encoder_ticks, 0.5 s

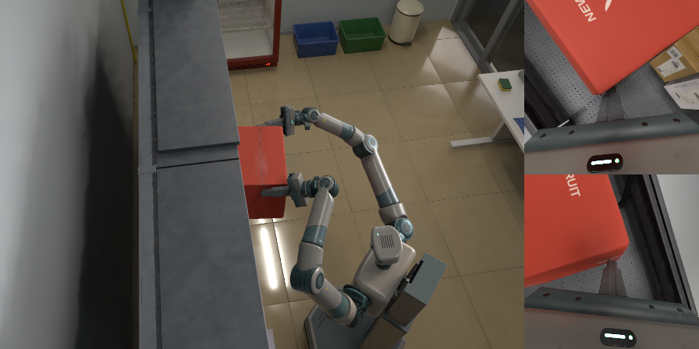R joints 115 35 -78 65 -31 34 -105, 785 -97 1431, 49 86 13, 32 -31 89, 0. L joints 157 20 -100 90 -95 103 -32, 567 163 1435, 81 40 -42, -52 17 -84, 0. Torso joints 540. Camera 41 938 2930, 32 -46 -82, -81 -59 1
3360,2441,1156,2786,1694,2435,856,0,3836,2281,906,3069,970,3221,1679,0,540

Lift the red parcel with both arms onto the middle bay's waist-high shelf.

3232,2379,1176,2770,1702,2370,736,0,3733,2315,833,3197,879,3160,1842,0,541
